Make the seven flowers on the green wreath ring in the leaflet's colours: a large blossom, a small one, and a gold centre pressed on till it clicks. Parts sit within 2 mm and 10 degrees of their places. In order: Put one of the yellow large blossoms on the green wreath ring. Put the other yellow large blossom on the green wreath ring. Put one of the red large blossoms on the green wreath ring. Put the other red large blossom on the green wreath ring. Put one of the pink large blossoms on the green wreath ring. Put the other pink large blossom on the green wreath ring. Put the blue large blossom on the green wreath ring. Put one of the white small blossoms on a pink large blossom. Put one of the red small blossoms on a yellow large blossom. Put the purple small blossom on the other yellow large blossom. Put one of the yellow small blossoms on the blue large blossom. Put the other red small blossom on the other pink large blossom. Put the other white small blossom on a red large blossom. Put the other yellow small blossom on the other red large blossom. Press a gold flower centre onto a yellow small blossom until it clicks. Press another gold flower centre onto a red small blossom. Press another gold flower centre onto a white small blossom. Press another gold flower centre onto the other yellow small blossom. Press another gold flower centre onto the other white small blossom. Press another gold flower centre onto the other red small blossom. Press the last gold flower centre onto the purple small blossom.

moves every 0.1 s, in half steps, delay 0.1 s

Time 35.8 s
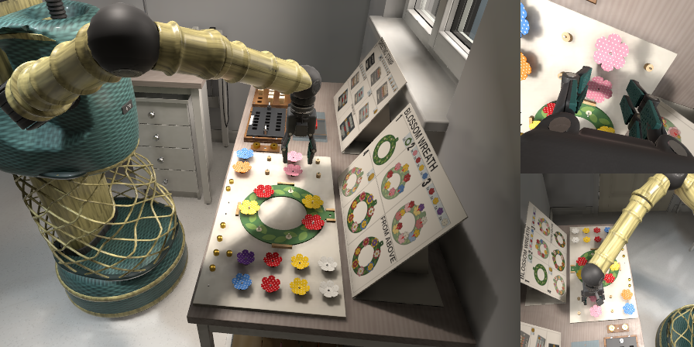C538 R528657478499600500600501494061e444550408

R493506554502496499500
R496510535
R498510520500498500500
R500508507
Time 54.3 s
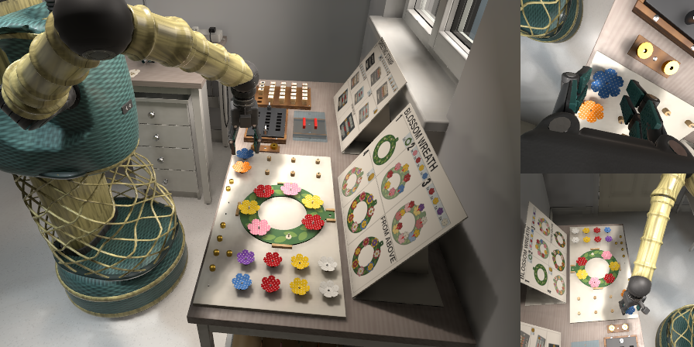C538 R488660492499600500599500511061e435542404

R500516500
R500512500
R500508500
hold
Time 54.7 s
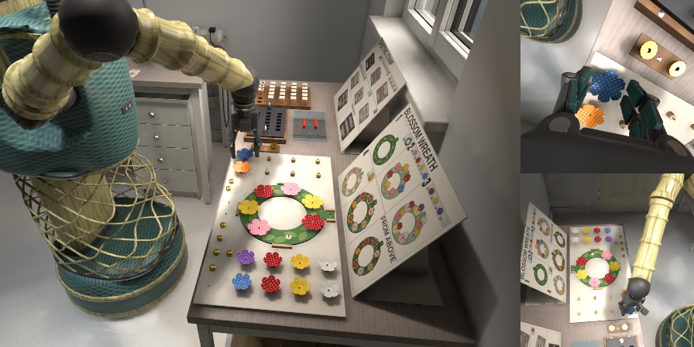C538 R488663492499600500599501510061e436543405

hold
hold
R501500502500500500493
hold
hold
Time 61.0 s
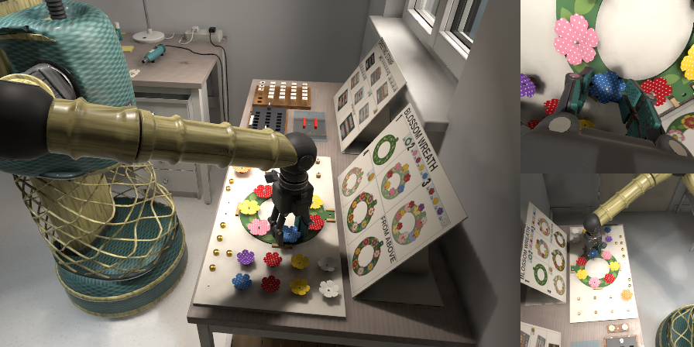C538 R518665408499600500591501540057e413566369

hold
hold
R500496500
R500486500
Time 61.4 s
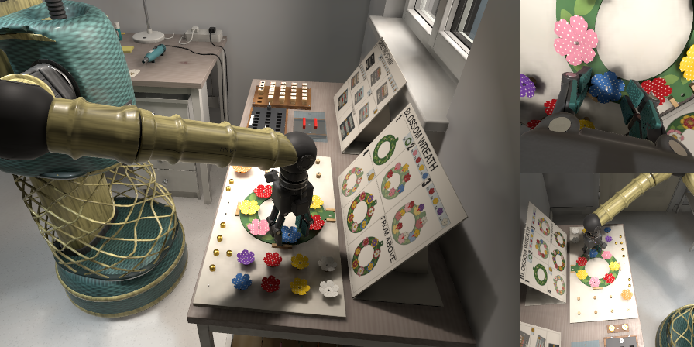C538 R518665408499600500591501540061e413566369

R502474496500504500500
R506462487500512500500
R515462467500522500500
R528472443500526500500e499500498
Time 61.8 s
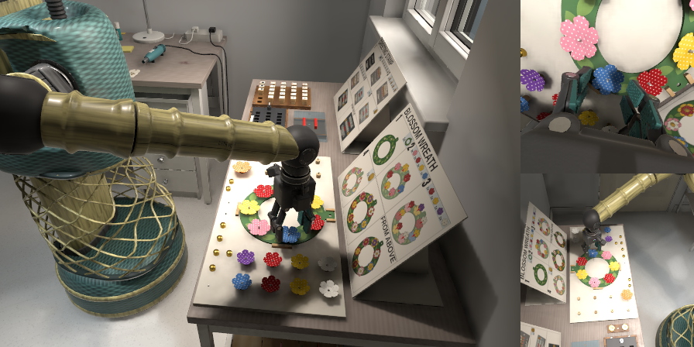C538 R519659406499600500594500535061e412564369

R537484423500528500500e506512499
R541494414500530500500e513514502
R541498414500530500500e518514506
R539498418500530500500e521514508
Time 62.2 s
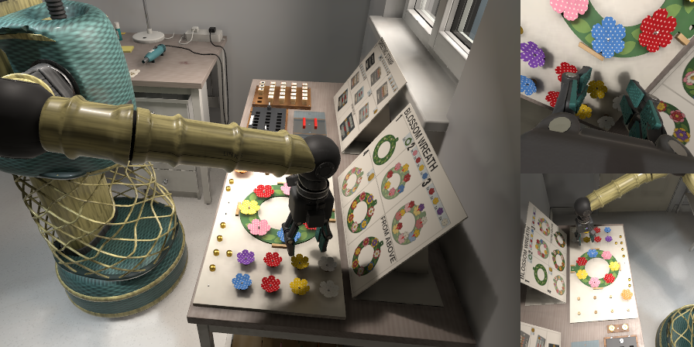C538 R527656389499600501599501514061e413566369

R536502424497530499500e521516508
R532502433497530499500
R526502447499528498500
R522504459499528498500
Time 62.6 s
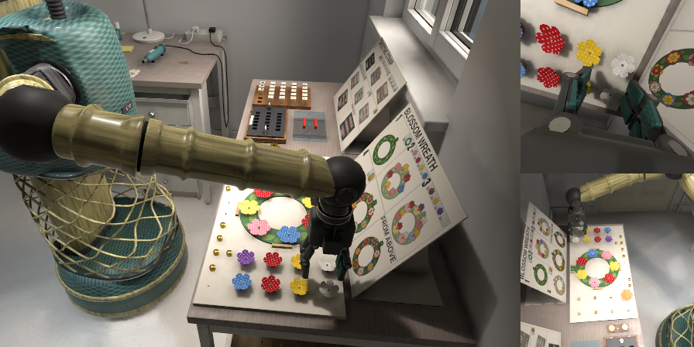C538 R535657371499600501599501489061e419570371

R514506473497528499500
R506508487497526499500
R502506496499520498500
R500504500500512500500
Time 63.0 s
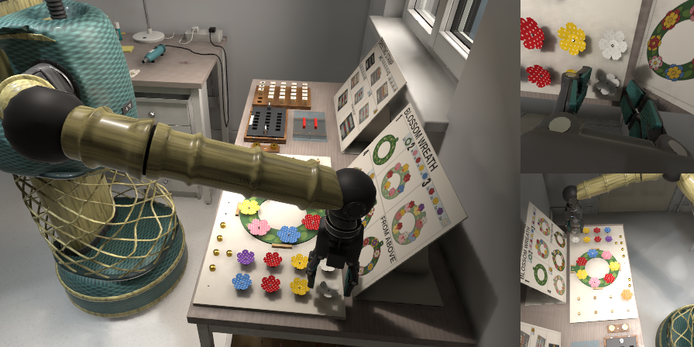C538 R537658367500600500596501472061e421570373

R500502500500506500500
hold
hold
hold
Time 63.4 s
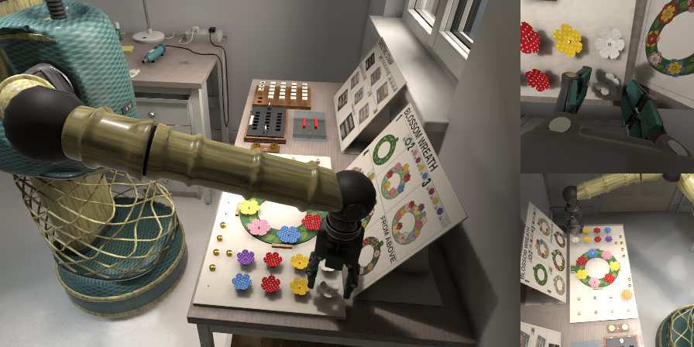C538 R537659367500600501595500468061e421570373

hold
hold
R498498501500500500485
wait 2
R501500502
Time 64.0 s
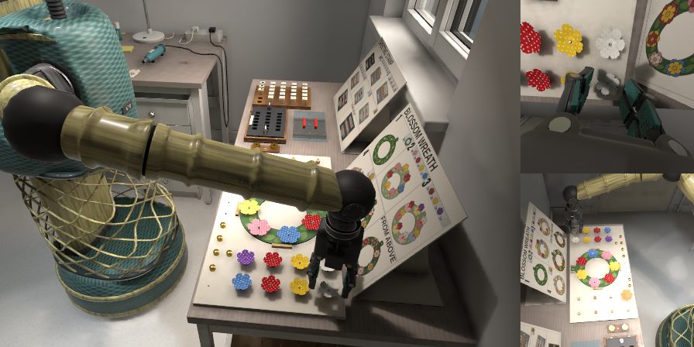C538 R537659367500600501595500468046e421570373

R501502502
R500508500
R499514498
R499518498
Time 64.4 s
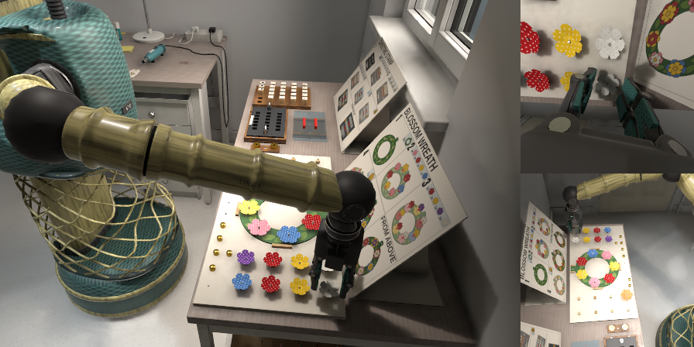C538 R537660367500600501595500468046e422571373

R500514500
R499508503e502510496
R499504503
hold
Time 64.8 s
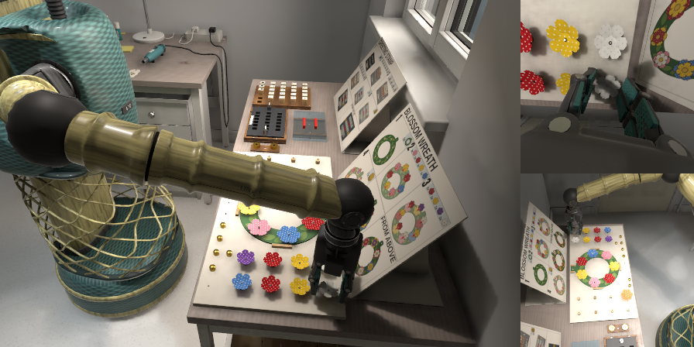C538 R537663367500600501595501468046e422573372

hold
R501498502
hold
R500498500500500500492
hold
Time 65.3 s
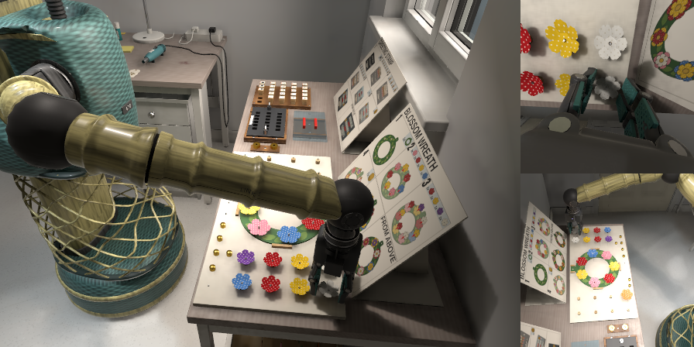C538 R537663367500600501595501468041e422573372

hold
hold
R499494503
R499486503
R494476509
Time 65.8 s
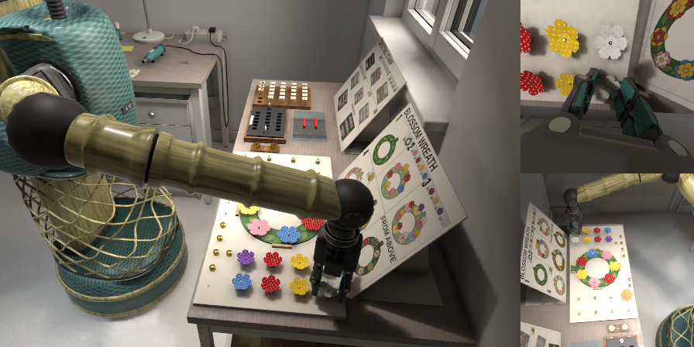C538 R537663367500600501595501468040e422572372

R483468522498496501500
R468470540498494501500
R452480560500494500500
R441490572500492500500e451476478
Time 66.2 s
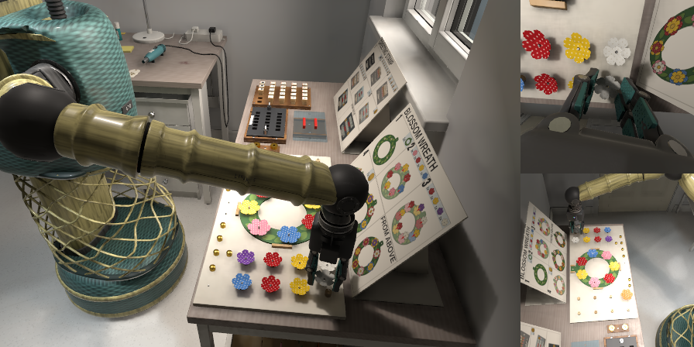C538 R533658372500600500595500470040e418568371

R436494579500492500500e454480479
R435498582501492502500e457480484
R436498579501492502500e462480488
R438500578501492502500e469482491
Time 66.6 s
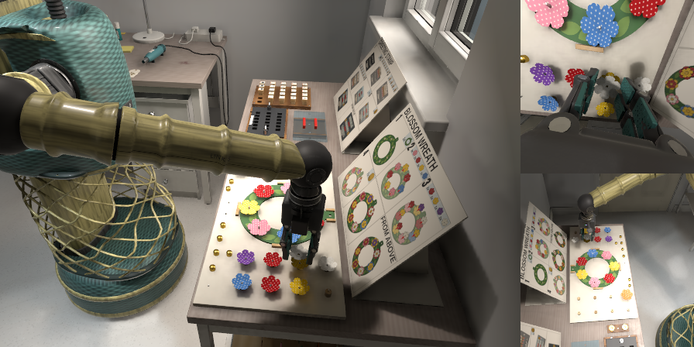C538 R520656388500600500597500476040e408562367

R440500574501492502500e471484492
R446502568501492502500e477488493
R450504561501492502500
R460506550501492502500
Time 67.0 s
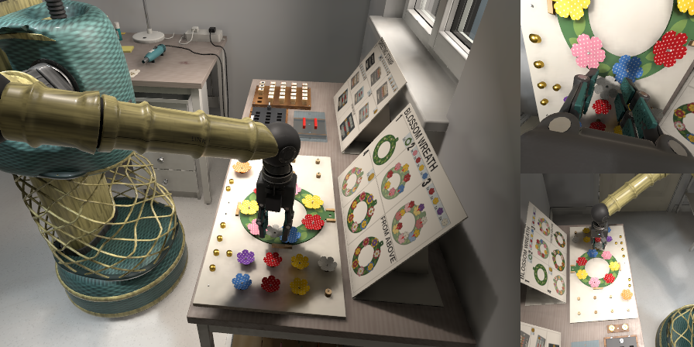C538 R508657404500600500598500481040e402559366

R470508539501492502500
R480508529501492502500
R485510518501494502500
R490510511500496500500
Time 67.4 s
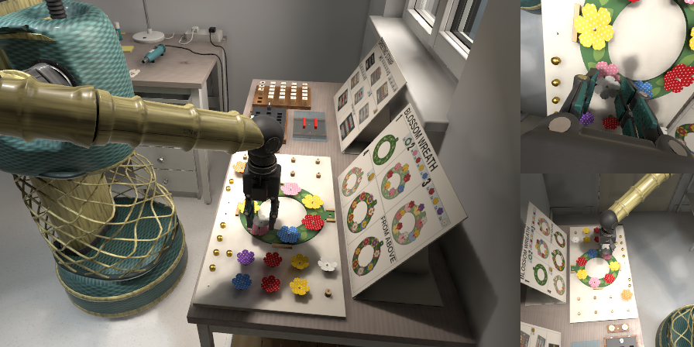C538 R501658412499600500599500487040e400557366

R496510505502496499500
R499506503
hold
hold
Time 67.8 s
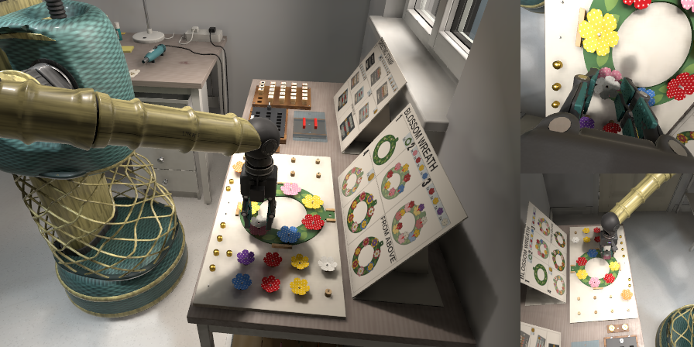C538 R500660414500600501600500490040e400558365

R501500502
hold
R500500500
hold
hold
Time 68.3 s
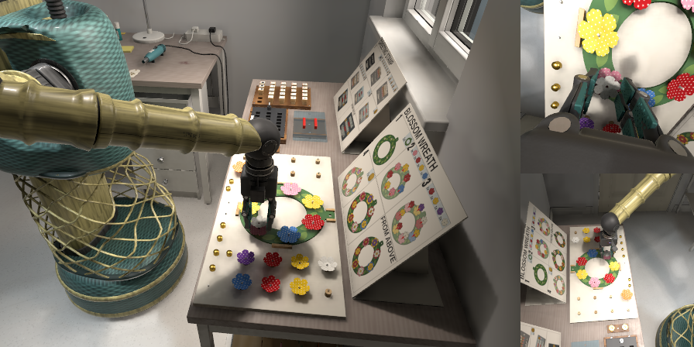C538 R500661414500600501600500490040e400558365

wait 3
R501502502498498501500
R501504502
R500506500
R500508500
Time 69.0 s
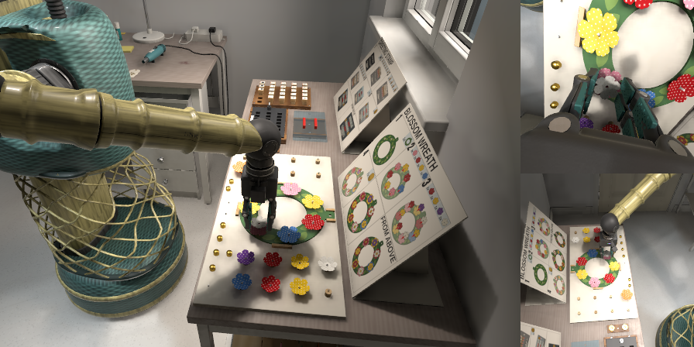C538 R500661414499600500600501491040e401558366

R498508501
R499508503e500510496
R500508500
R500506500
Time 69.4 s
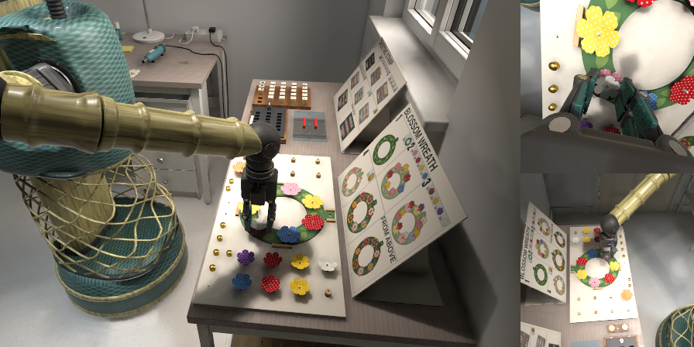C538 R500663414499600500600501491040e401559365

hold
R499500503
hold
hold
R500500500500500500506
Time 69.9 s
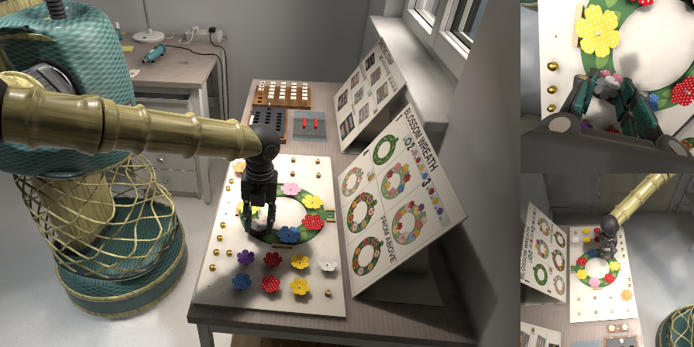C538 R500664414499600500600501491040e401560365

hold
hold
hold
R501492502
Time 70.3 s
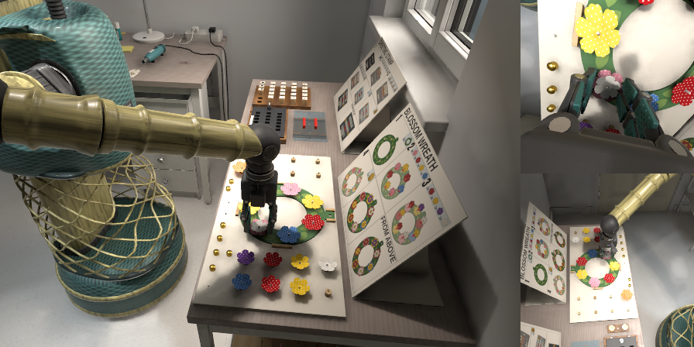C538 R500664414499600500600501491046e401560365

R499482503
R501472490
R505466469500502500500
R510470440500504500500
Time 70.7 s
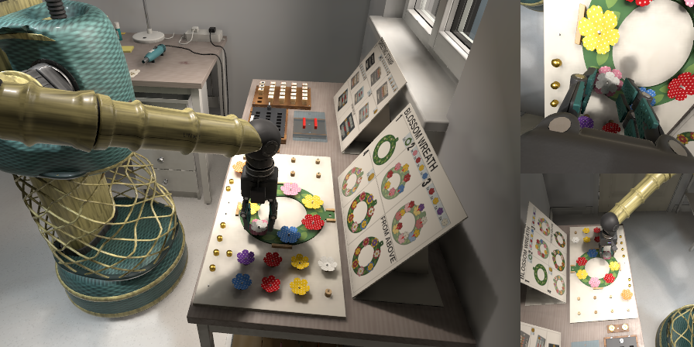C538 R500660412499600500600501491046e400558365

R512482413500504500500e471516480
R514492397500504500500e472524477
R515498395500504500500e479524480
R516500399500506500500e486520485
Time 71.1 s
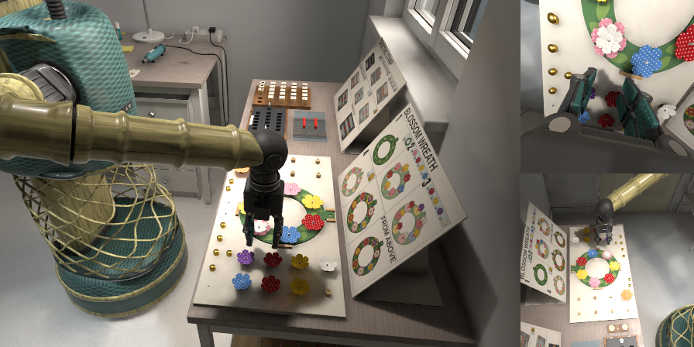C538 R503656393500600501599501488046e394561361

R513500410e491516489
R511504425497504499500e495514491
R510506440497504499500e500512496
R508506460497504499500e501508497
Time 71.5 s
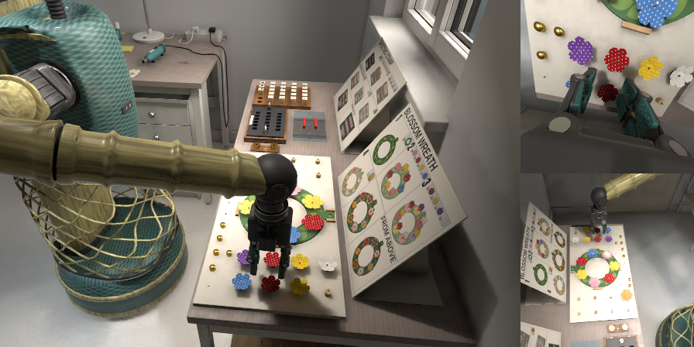C538 R505657375499600501599501484046e392565358

R505508481498504501500
R500508493500504500500
hold
R500502500
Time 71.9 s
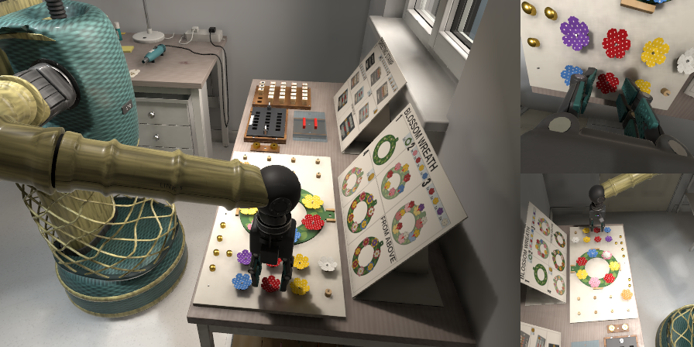C538 R506659370499600501598501482046e392567358

hold
hold
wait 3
R499504503
R499510503
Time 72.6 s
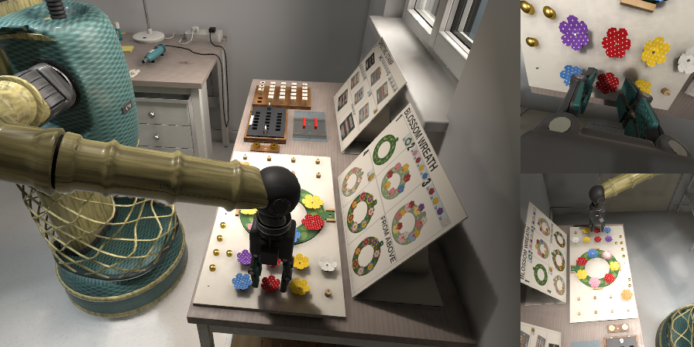C538 R506659370499600501598501482046e392567358

R499516503500502500500
R501516502
R501512502
R500506500
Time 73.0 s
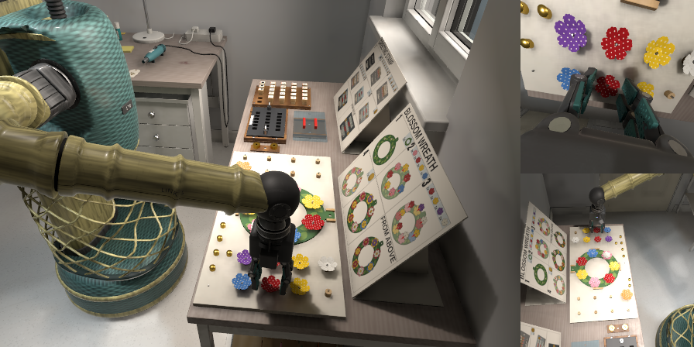C538 R506663370499600501598501481046e393568358

R498502501
hold
hold
hold
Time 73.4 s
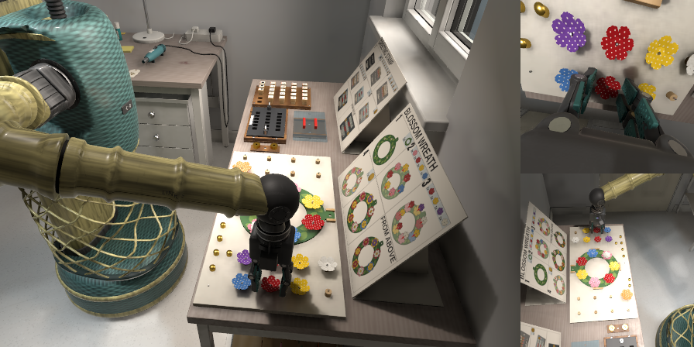C538 R506663370499600501598501481046e393568358

R501498502500500500493
hold
hold
R498500501500500500497
hold
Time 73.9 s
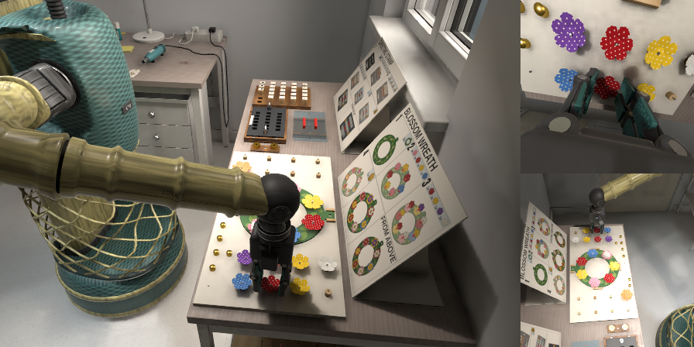C538 R506663370499600501598501481040e393568358

hold
R501494502
R501484502
R497474511
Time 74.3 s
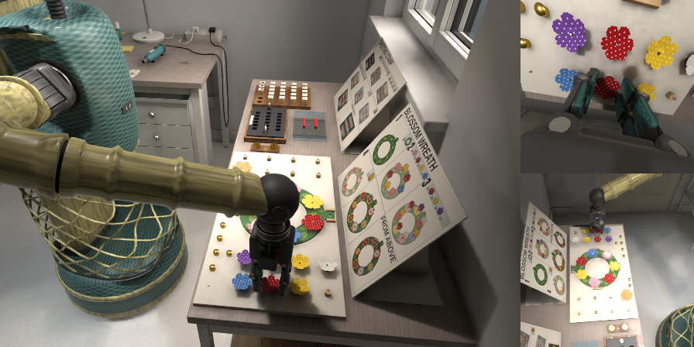C538 R506663370499600501598501481040e393568358

R493466530497498499500
R487470555498496501500e493484504
R482482581500496500500e496486505
R480494597e502482508
